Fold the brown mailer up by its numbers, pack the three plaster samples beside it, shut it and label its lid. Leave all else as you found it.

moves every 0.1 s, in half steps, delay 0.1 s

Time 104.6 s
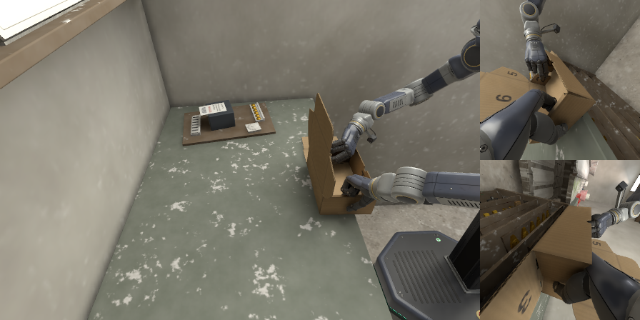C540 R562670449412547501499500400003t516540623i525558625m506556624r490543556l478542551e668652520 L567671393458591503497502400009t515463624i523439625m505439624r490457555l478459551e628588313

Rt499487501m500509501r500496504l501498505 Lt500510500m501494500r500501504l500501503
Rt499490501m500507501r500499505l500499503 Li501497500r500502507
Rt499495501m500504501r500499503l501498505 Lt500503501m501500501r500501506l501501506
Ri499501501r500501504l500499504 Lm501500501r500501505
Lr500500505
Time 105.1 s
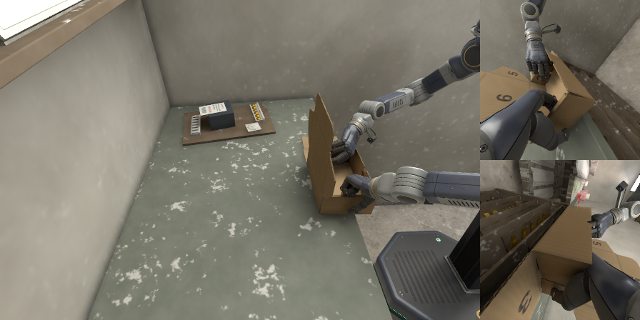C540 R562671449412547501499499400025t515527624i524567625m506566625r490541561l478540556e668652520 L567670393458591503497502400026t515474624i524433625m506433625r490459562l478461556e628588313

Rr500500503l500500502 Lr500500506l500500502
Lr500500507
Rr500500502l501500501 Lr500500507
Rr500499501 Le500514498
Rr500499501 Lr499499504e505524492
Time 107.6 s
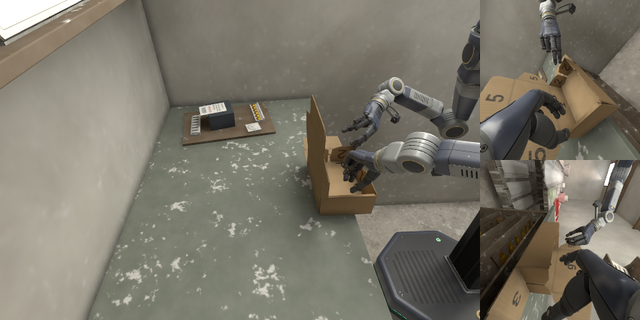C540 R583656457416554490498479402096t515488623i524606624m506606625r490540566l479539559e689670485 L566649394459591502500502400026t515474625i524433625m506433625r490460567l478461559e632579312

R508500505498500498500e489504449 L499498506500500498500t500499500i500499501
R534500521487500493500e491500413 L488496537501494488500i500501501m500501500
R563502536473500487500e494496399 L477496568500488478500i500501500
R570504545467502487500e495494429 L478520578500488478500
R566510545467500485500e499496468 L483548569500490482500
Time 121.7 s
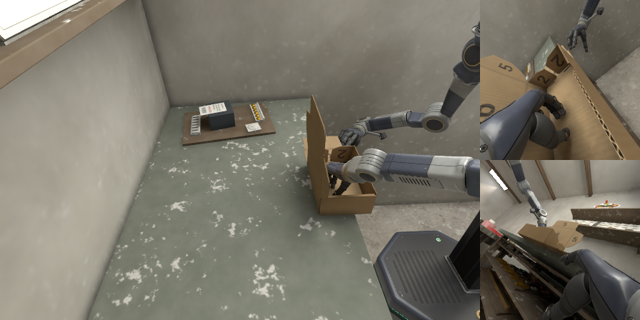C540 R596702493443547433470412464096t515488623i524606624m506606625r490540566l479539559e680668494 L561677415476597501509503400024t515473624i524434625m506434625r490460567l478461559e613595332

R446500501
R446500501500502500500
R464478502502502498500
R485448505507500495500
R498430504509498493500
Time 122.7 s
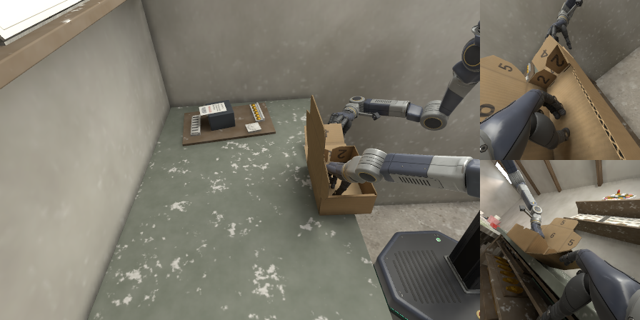C540 R583679491450559436463419454096t515488623i524605625m506605626r490540566l479539559e679667497 L561677415476597501509503400024t515473624i524434625m506434625r490460567l478461559e613595332

R487436467509482493500
R484440460509480493500t500501500i500499500m500499500
R481448452509476495500t500505501i500499500m500498500
R479458444508472497500t500518503i500492501m500490500r500500498l500500498 Li502483502
R480466440508468497500t501530504i499486502m500484500r500500497
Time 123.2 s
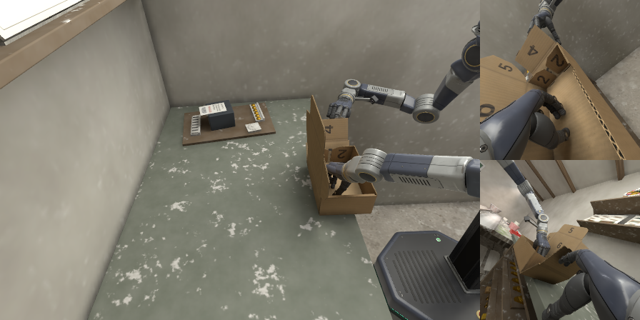C540 R580663480466568435469426440093t515493624i523599626m506602625r490540566l479539559e673663504 L561677415476597501509503400024t515473624i524434625m506434625r490460567l478461559e613595332

R480472438506466497500t502542499i499479501m500478499r500500497l500500497e440466538
R478478438506466499500t502530496r500500497e433462532
R476486437506466499500t499474497i501514498m500505500r500500503l500500503
R481494446504472498500t498469499i502514498 Li503483502
R490502459500482500500t499493498i501492497m500492500l500500502
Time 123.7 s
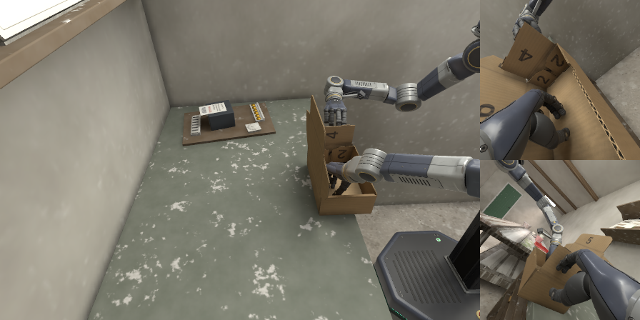C540 R575657463489573432488431428056t516515627i523587627m506586625r490540564l479539558e656654513 L561677415476597501509503400024t515473624i524434625m506434625r490460567l478461559e613595332

R495506465496488502500t500504498i501491498m500494500l500500501
R497510466496488502500t500496499i501500499m500499500
R497512468500490500500t500499500i500502500m500501500
R497510472506492501500t500498500i500506500m500504500
R496508480514496501500t500501500i500504500m500505500
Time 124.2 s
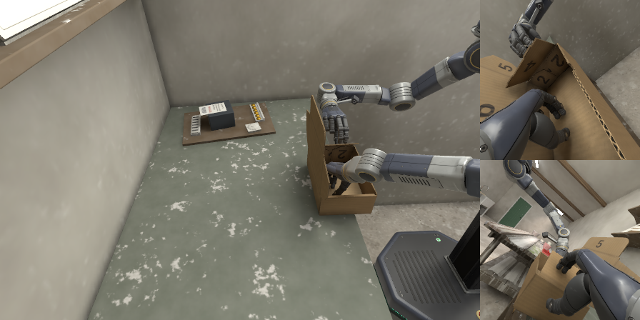C540 R574658454497572430497430428057t515509624i524582625m506580625r490540566l478539560e648651510 L561677415476597501509503400024t515473624i524434625m506434625r490460567l478461559e613594332

R497506486520500502500i500503501
R497506490522502500500m501504501
R497506492522502500500i500499500e495486514
R497506492524502502500e492484515
R497504492524502502500t500502500m500500501
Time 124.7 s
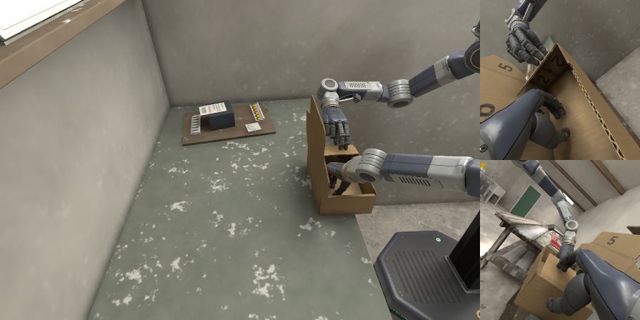C540 R573660451497583445498445417061t515509624i524584625m507586625r490540566l478539560e645648512 L561677415476597501509503400024t515473624i524433625m506434625r490460567l478461559e613594332

R497506490524502502500t500504500i500496500m499495500 Li502484503
R497506492524502502500t500504500i500496500
R497508494526502505500t500501500i500499500m499498500
R494508495527502507500t500511499i499494500m500495499r500500499l501500499
R494508495529502507500t501522496i499489499m500490498r500500497l501500497
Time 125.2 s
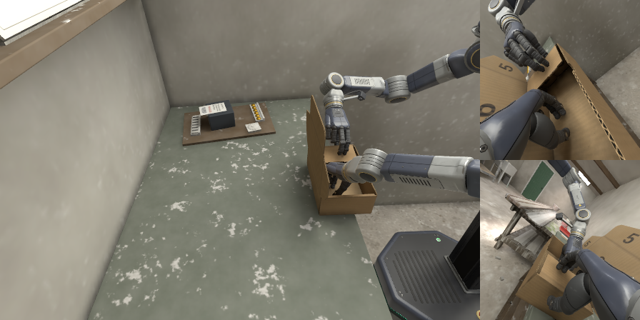C540 R572662449493594466498465406054t515513624i524582625m506583625r490540566l478539560e642644514 L561677415476597501509503400024t515473624i524433626m506434625r490460567l478461559e613594332

R496510496529504507500t500499500i500499500m500498500r500500499l500500499
R496506498520502506500t500492501r500500501l500500501 Li502484501
R498504498508500503500t499490501
Rt500496500i500502500
hold
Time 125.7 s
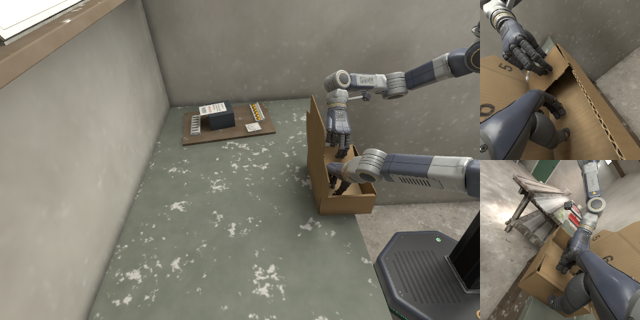C540 R571663449488598483498482402052t515513624i524580625m506580625r490540566l479539560e640641515 L561677415476597501509503400024t515473624i524433625m506434625r490460567l478461559e613595332

R500500502t500503500i500499500m500499500 Lt499500500
R498504502508500503500t500506500i500495500m500495500e497490506
R496508500519502508500e491484507
R496510500521502510500t500504500i500499500m500499500e491486505
R494512501519502512500t500506499i499498500m500498499l500500499
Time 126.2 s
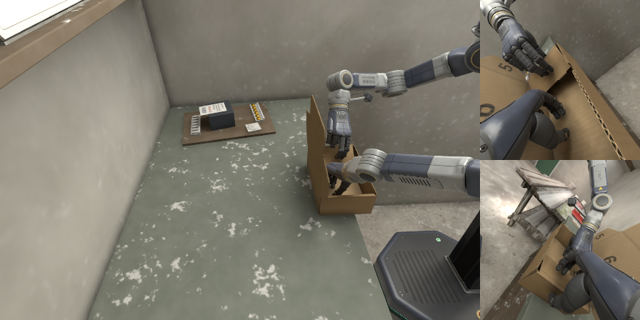C540 R571664449484598491498491400044t515518624i524578625m506577625r490540566l479539560e639639516 L561677415476597501509503400025t515473624i524433625m506434625r490460567l478461559e613594332

R494514503517500512500r500500499l500500498
R494514503517500514500r500501498 Li503485503
R494512503515500514500t500504500i500495500m500497500 Li503486503
R494512503511500511500m500497500r500500498l500500499
R493512505507500511500t500503500i500495500m500497500
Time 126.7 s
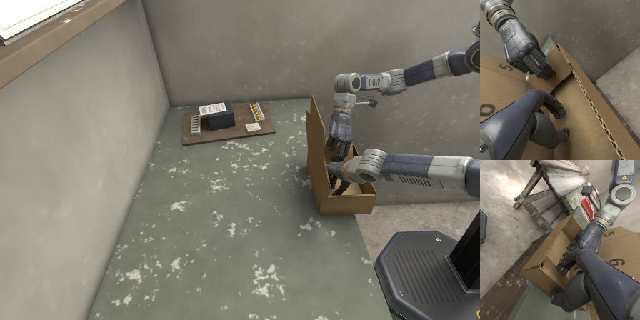C540 R569667450473596505498505400037t515524624i524577625m506574624r490541564l479539558e638638517 L561677415476597501509503400024t515473624i524433626m506434625r490460567l478461559e613594332

R493512505505500513500t500504499i500495499m500497500
R493512505503500512500i500495499m500497500
R495512506501500510500
R495510508495500508500t500502500i499496500m500498500
R495506512490500503500t500502500 Li502485501
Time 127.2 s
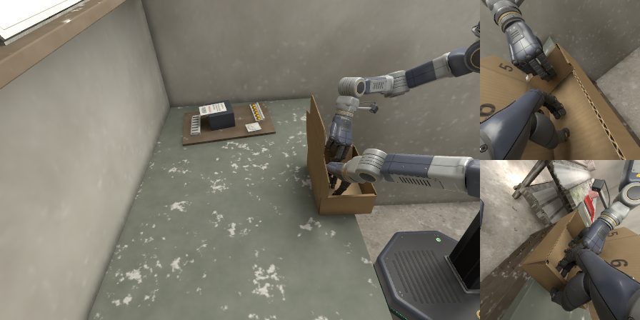C540 R568669451463593508497507400030t516527623i524573625m506570624r490540563l478539557e641640517 L561677415476597501509503400024t515473624i524434626m506434625r490460567l478461559e613594332

R495504510490500501500t500502500
R497502508t500502500i500496500m500498500
R500500504498500500500
Rt500502500i500495500m500497500
hold
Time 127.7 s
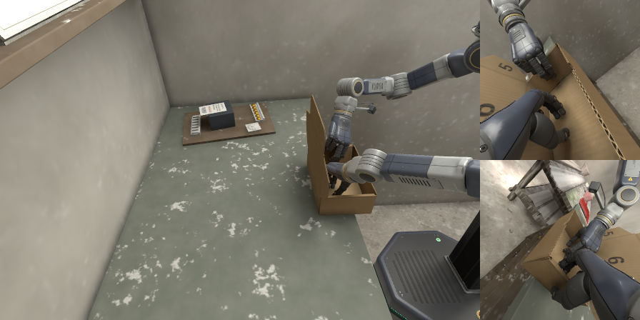C540 R567670452462593502498501400026t516530623i524572625m506569625r490540563l478539557e644643517 L561677415476597501509503400024t515473624i524433625m506434625r490460567l478461559e613595332

Rt500503500i499495499m500496499 Lt501500500i502486503
R499500506492500499500t500504499i499494499m500496499
R499500510482500500500t500506499i499493499m500495499l501500499
R499500510476500502500t500507499r500501499 Li502486502
R499500510474500501500t500507498i500494498m500494498
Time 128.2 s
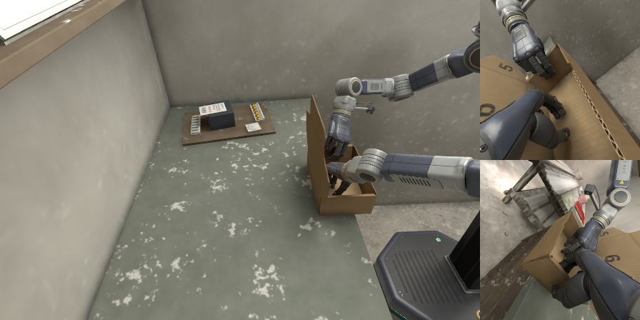C540 R567670452462592494498493400019t516533623i523568625m506566625r490540563l479539557e647645517 L561677415476597501509503400024t515473624i524433626m506434625r490460567l478461559e613594332

R499500510476500500500t500508498i500493498m499493498l500501499
R499498508480500500500t501508497i500492498m499492497r500500499e516512498 Li502486502
R499498506482500500500t501509497m499491497
R499498506482500500500t501510497i499492499
R499496508482500500500t501511496i498492498m500491496r499500499
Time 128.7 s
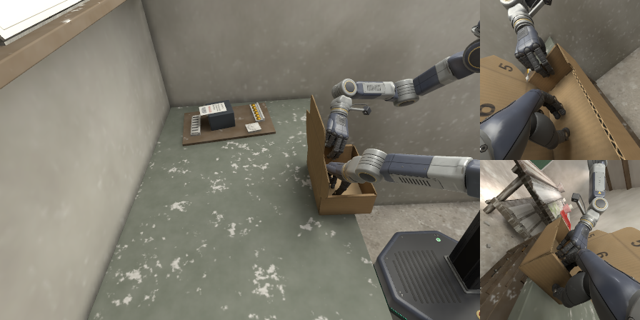C540 R567670453462589476498473404016t516535623i524566625m506566625r490541561l479540555e652650515 L561677415476597501509504400024t515473624i524433626m506434625r490460567l478461559e613594332

R499496508482500500500t501513496i498491498m500490496l500500499 Li502487502
R499496508482502500500t502514495i499491497m500489496
R501496506484502500500t502515495i499490497m499488496r500501499
R501496506486500501500t502516494m499487495
R501496506486500501500t502517494i498490497
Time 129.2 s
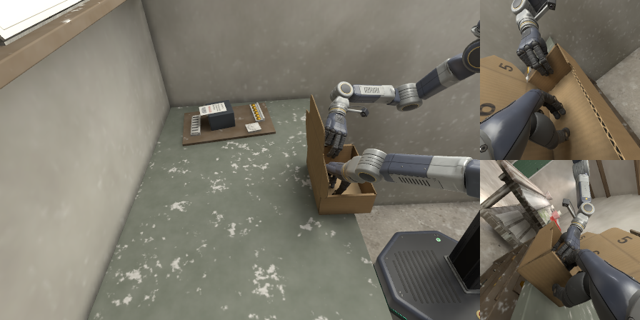C540 R567669454462585463498459409015t515535623i524565625m506566626r490541560l478540555e656653513 L561677415476597501509504400025t515473624i524432626m506434625r490460567l478461559e613594332

R501496506484500500500t503518493i498489497m499486494r500500499l500500499 Li502489502
R501496506484500500500t503519492m499485493
R500494502498500502500t504520492i499488496 Li502490502
R500494498518500500500t504521492m499483492e488482519
R500496496532500499500 Li502491501
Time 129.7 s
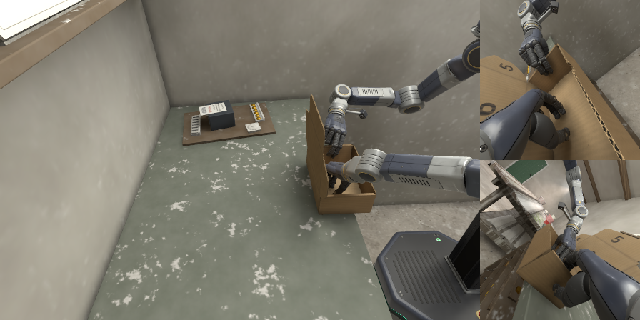C540 R567669454461582458498454411015t515536622i524565625m506566626r490541559l478540554e657655511 L561677416476597501509504401025t515473624i524432626m506434625r490460567l478461559e613594332

R500498496534500499500t504523490i498487496m499483492r500501499l501501499 Li502491501
R501500494534500499500t504524489 Li502492501
R501502494534500499500t504526488i498486495
R500504498526500499500 Li502493502
R500504500t503529486r500500499 Li502493502
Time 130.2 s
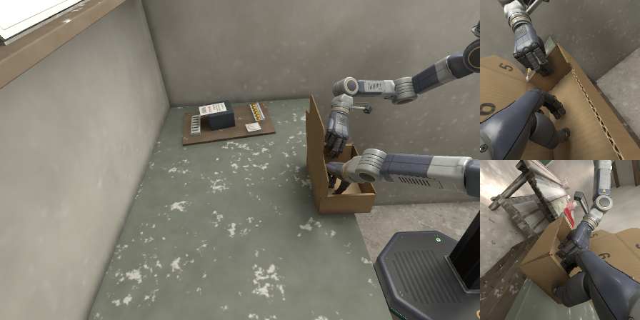C540 R567669453462591485498483402014t516534623i524564625m505563624r490542558l479541553e651648517 L561677416476597501509504401025t515473624i524432625m506434625r490460567l478461559e613595332

Rt503530485m500485493l500500499 Li502494502
Rt503532484
Ri498486495m500485493r500501499
R502506502508500499500t503533483i498485495m500484493 Li502494501
R500506502516500500500t504534482
R500508502522502498500t504535481i498484495m499483492r500500499
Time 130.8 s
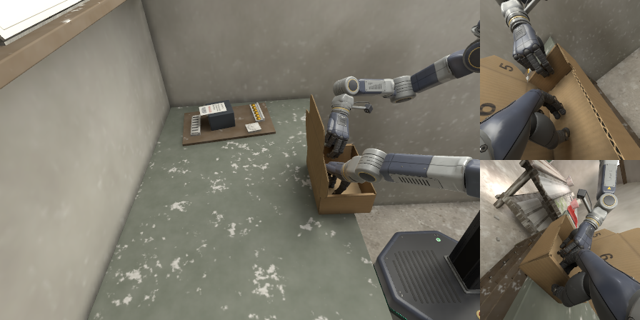C540 R567669453462592488498487401014t517534623i524563624m506563624r490543557l479541552e649646517 L561677416476597501509504401025t515473624i524433626m506434625r490460567l478461559e613595332

R500510502522502498500 Li502495501
R501510506510500499500
R501510510492500499500t503537480m499484493l500501499e510506503 Li501496501
R499510512482500498500
R501508512478500500500 Li501497501
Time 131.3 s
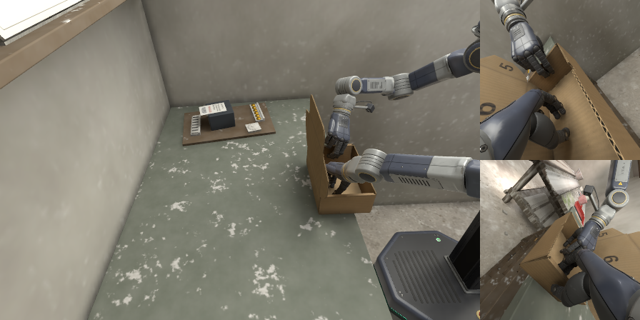C540 R567669453462592495498493400014t517534624i524563624m506562624r490543556l478542551e647644518 L561677416476597502510504401025t515473624i524432625m506434625r490460567l478461559e613595332

R501508512480502500500
R501506510482502498500t503534481i497483494m498482491
R499504508484500498500 Lt499500500
R499504510482500500500 Li501497502
R499502510482502500500 Li501498502
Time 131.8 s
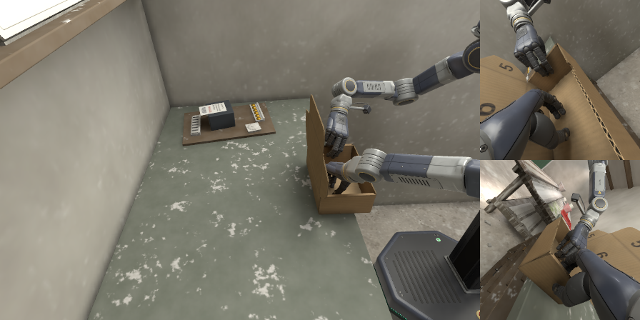C540 R567669454462590477498475403013t515536623i523565625m504564625r490543556l478542551e652649516 L561677416476597501509504401025t515473624i524432625m506434625r490460567l478461559e613595332

R497500510484502500500t505532483i498481493m501479490
R497498510484502500500
R497498510484502500500
R497498508484502500500 Li501497500
R499496508484500502500t505530484m500477488
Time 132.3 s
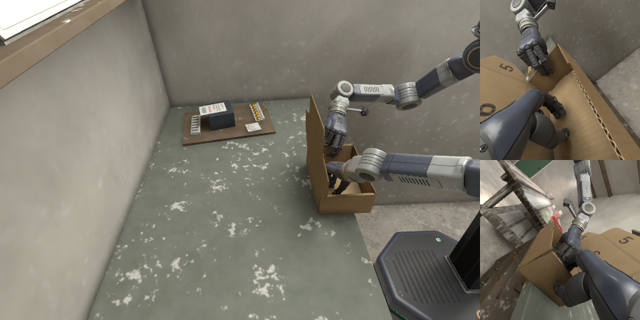C540 R567669454462586465498461408013t514538622i523565625m505566626r490543556l478542551e656653513 L561677416476597502509504401024t515473624i524434626m506434625r490460567l478461559e613595332

R499496508484500502500
R499496508484502500500
R499496506498502500500e501494506
R500496502518500500500
R500496498530500499500t505529485m495476487 Li502498501
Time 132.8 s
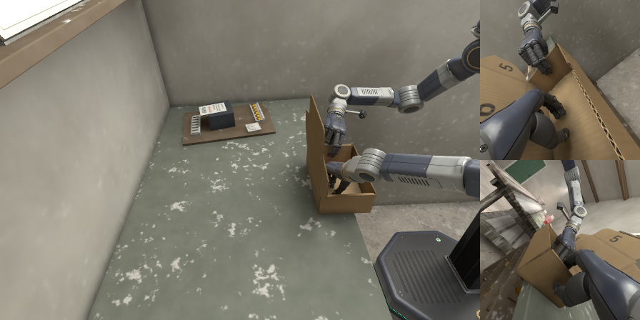C540 R567669454461581456498452412013t515538622i524566625m510566626r490543556l478542551e657655512 L561677416476597502509504401025t515473624i524433625m506434625r490460567l478461559e613594332

R500498498534500499500
R500500498536500500500
R500502498536500500500
R500504500526500499500t505531483m498479489 Li501499501
R500506504512502499500
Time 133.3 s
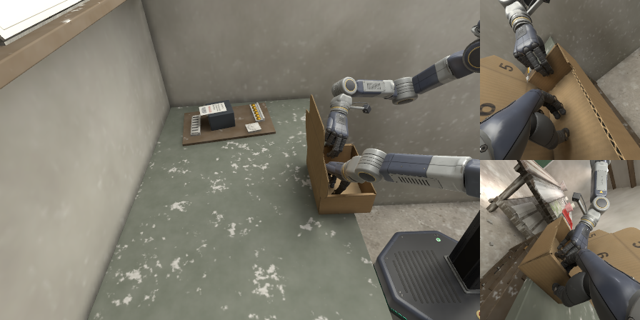C540 R567669454462591483498481402013t516536623i523564625m507564624r490543556l478542551e651647517 L560677416476597502510504401025t515473624i524433625m506434625r490460567l478461559e613594333

Rt504533482i499483494
hold
R499506506
R500506504508500499500 Li501499501
R500508502516500500500m500481491
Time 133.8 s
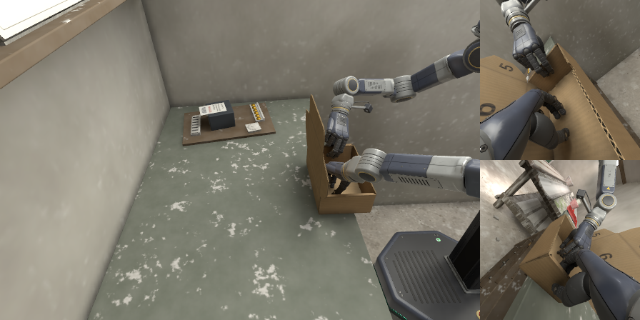C540 R567669453462591487498485401013t516536623i524564625m506563624r490543556l478542551e650646517 L561677416476597502510504401025t515473624i524433625m506434625r490460567l478461559e613595333

R500510502522502500500 Li500500501
R500512500524502498500e477476508
R502512504512500497500
R501512508492500497500t502535481i497486496m497482492
R503510510480500498500
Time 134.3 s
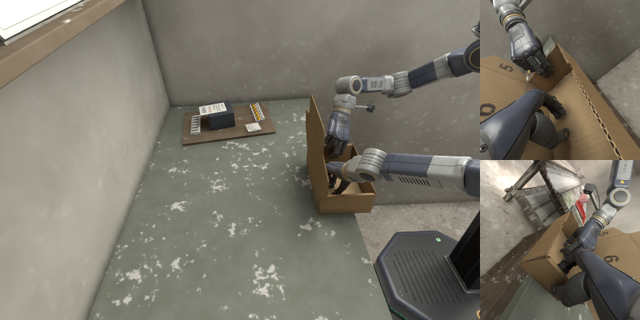C540 R566668453461592497498496400013t518534623i524563624m508562623r490543556l478542551e646642519 L561677416476597502509504401024t515473624i523434626m506434625r490460567l478461559e613595333

R501510512478500500500
R499508510480500500500 Li501499500
R499506508482500498500i498483495m498481491
R499506508484500498500 Li502499500
R499504508484502500500
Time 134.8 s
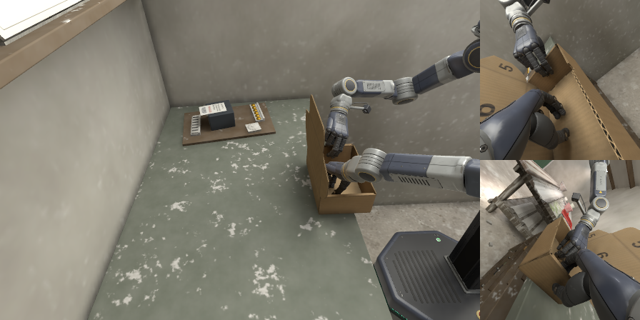C540 R567669454462590478498475403013t516537622i523564625m506564625r490543556l478542551e652648517 L561677416476597502509504401024t515473624i523434625m506434625r490460567l478461559e613595333

R499502510484502500500
R497502510484502500500t505532483i498482493m500479489 Lt501500500
R497500508484502502500
R497500508484502502500 Li501500501
R499498508484502500500
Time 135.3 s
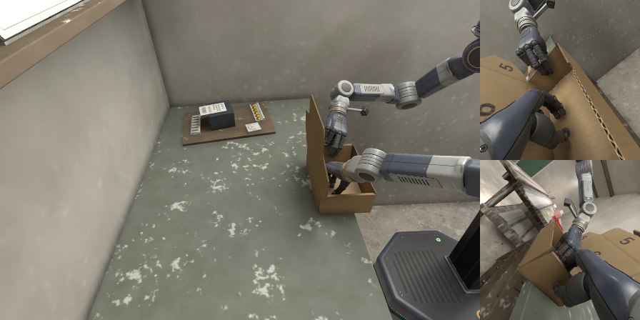C540 R567669454461585465498461408013t515538622i523565625m506565625r490543556l478542551e655652514 L560677416476597501510504401024t515473624i524433625m506434625r490460567l478461559e613595333

R499498508484502500500e506504499
R497498508484500500500t505530484m499477487e506504499
R497496508484500500500
R500496504498502500500
R502496500518502500500 Li500499501
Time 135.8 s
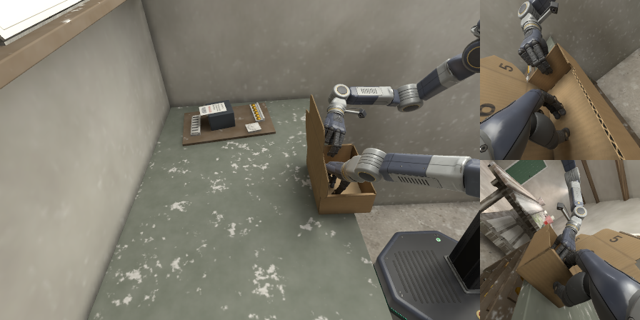C540 R566669455462581455498450413011t516539621i524564625m511565625r490543556l478542551e657654512 L560677416476597502509504401024t515473624i524434625m506434625r490460567l478461559e613594333

R500496498532500501500t504528486m494476487
R500498496534500499500
R500502496534500499500
R500504496536500498500t504530484i498485495m495478488
R502506498526500499500e476472516
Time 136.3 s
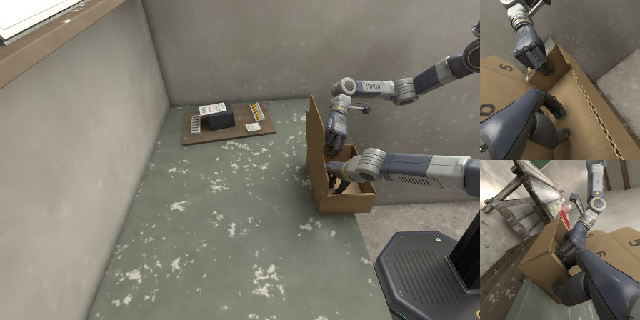C540 R566669454461590480498477403011t517537622i523563624m509563624r490543556l478542551e653649516 L561677416476597502509504401024t515473624i523433626m506434625r490460567l478461559e613594333

R500506502512500499500t504532483m498481490
Rm504483492
Li501500500
hold
R500506502508502499500 Li502500500
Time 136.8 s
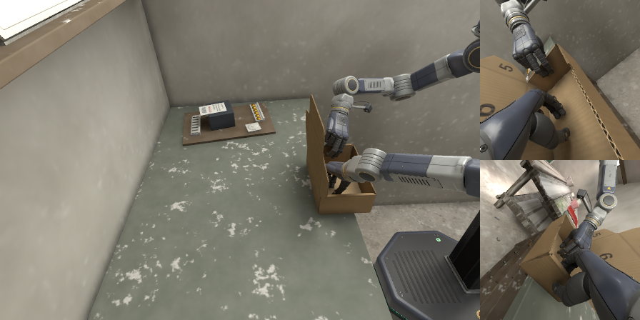C540 R567669454462592487498485401010t517537623i524563625m505562623r490543556l478542551e649645519 L561677416476597502509504401024t515473624i523434625m506434625r490460567l478461559e613595333

R500508500516502500500
R500510498520500500500 Lt499500500
R500510498522500498500 Li501500501
R500510500510500497500
R500510504492500499500 Li501500501
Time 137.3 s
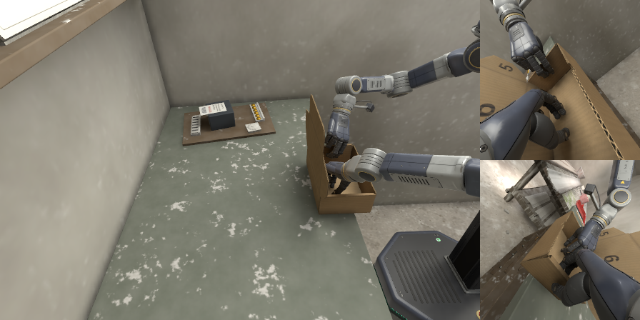C540 R566669453461592499498498400011t517536623i524562624m505561623r490543556l478542551e646642519 L561677416476597501510504401024t515473624i524434625m506434625r490460567l478461559e613594333

R501510508480502500500t502533482m500484493
R501508508476502500500
R499506508478500498500
R499506506480500498500
R499504506482500500500
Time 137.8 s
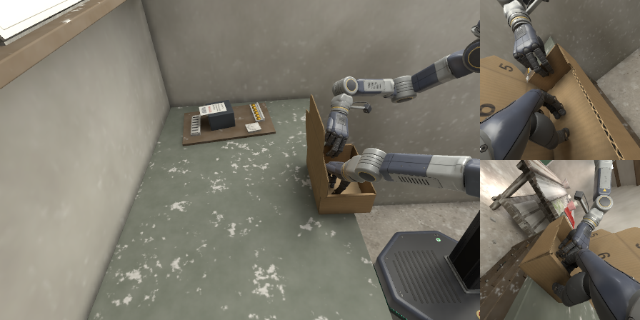C540 R567669454462591482498479402010t516538622i524563625m504563624r490543556l478542551e651647518 L561677416476597501510504401024t515473624i524434625m506434625r490460567l478461559e613595333

R499504506482500500500t503531483m501481491
R499502506482502500500
R499502506482502500500
R501500506484500498500t503529484i497484494m497479489
R502500504486500499500
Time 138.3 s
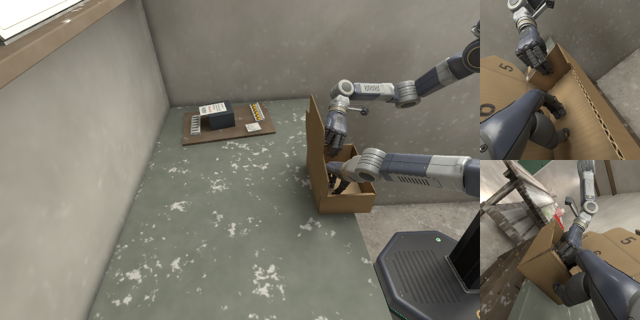C540 R566669454461586467498464407010t516539622i525564625m508564625r490543556l478542551e655651515 L561677416476597502510504401024t515473624i524434625m506434625r490460567l478461559e613595333

R500498504484500500500e508506497 Li500499501
R497496506484502500500
R497496506484502500500t506530484i498487495m505478489
R497494506484502502500
R498494502498502502500
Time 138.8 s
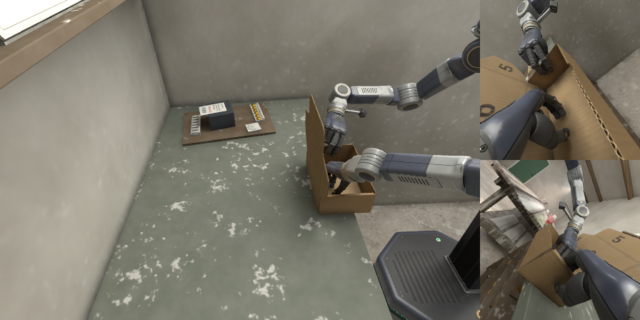C540 R567669455462581456498452412005t514541621i523559624m504562625r490543556l478542551e657654513 L561677416476597502509504401024t515473624i523434626m506434625r490460567l478461559e613594333

R500494498518502500500 Li501499500
R501496494530500499500
R501498494534500499500
R501498492534500499500 Li502499501
R501500492534500497500e470464521
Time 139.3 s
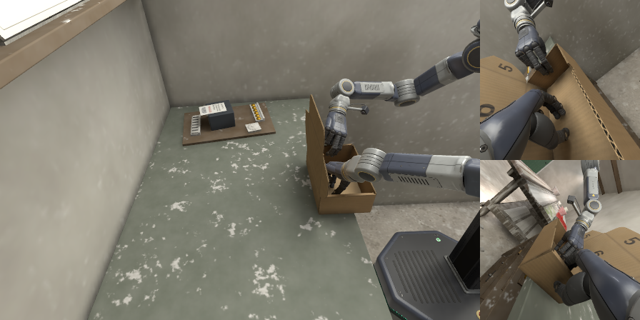C540 R566669455461589475498472404004t515541621i523559624m507560624r490543556l478542551e654650516 L561677416476597501509504401024t515473624i523434625m506434625r490460567l478461559e613594333

R501502494524500498500e476472516
hold
R502502498502500500500
hold
hold
R500504498504500500500
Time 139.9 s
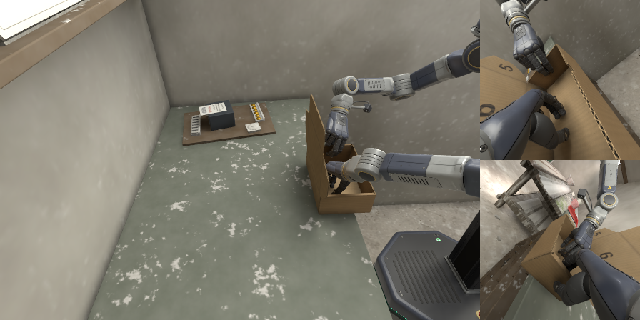C540 R566669454462592488498486401004t515541621i523559624m507559623r490543556l478542551e649645519 L560677416476597501510504401024t515473624i524434625m506434625r490460567l478461559e613594333

R500506496510500503500
R498508496512500505500 Li501498501
R498510496514500505500
R498514496512502503500
R496520496510502503500
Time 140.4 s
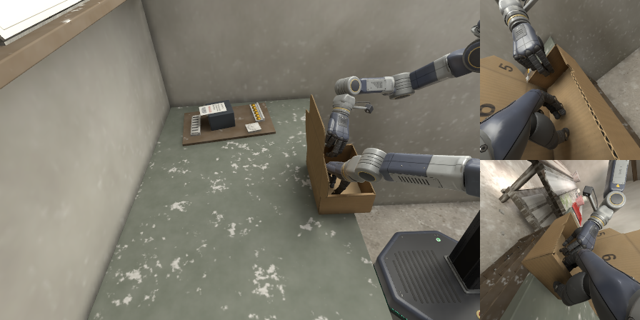C540 R566669454459591493498492400003t516540621i523559624m507559623r490543556l478542551e648644519 L560677416476597501510504401024t515473624i524434625m506434625r490460567l478461559e613595333

R498526498 L507490491
R498534498t503527487i498487495m499487495 L511452487i501499501
R498540500t502513495i499494498m499494498 L507416489
R498540500t501500500i500499500m500499500 L507406489i499502499
R498540500i500500501 L508408485498502502500
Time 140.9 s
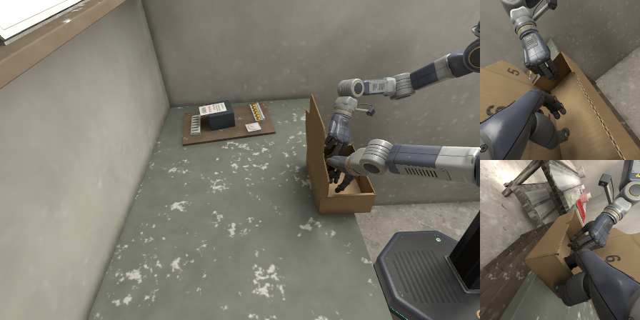C540 R566671454456590498498497400004t514540622i523558623m507558622r490543556l478542551e649644519 L562667414476597500509502400025t515473624i525432626m506434625r490460567l478461559e615587331

R498540500i500499500 L508412481500504504500
R500540502t501502500i500503501m500504502r500499504l500499502 L510436459499508510500e539476454
Rt500500501i500502501m499503502r500497512l501497509 L511472431500512520500
Rt501507499i500499500m499499501r500498510l501497507 L508512424500512522500
Rt502514496i499494498m499494498r500499507l501499502 L504546436500510520500
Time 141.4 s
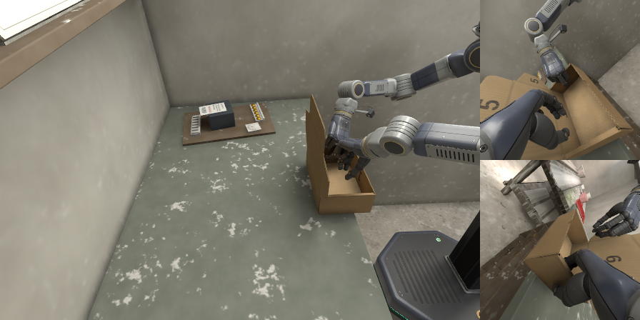C540 R566672454455589498498497400010t515535623i523560625m507561624r490542554l478540554e649645519 L565648404467594501503502400024t515473624i524434625m506434625r490460567l478461559e625577320

Rt500496501i501501501m500500501r500500511l500500502 L500572460499508512500
Rt500494501m500502501r499500512 L497586486t500499500i500501500m500502500
Rt500493501i501503501r499500513 L496574500t500495500i500505500m500505500
Rt500497501i500501500r499501513 L498548504m500505500
R498544500505498490500t500500501r500503511 L496530500t500496500i500505500m500505500
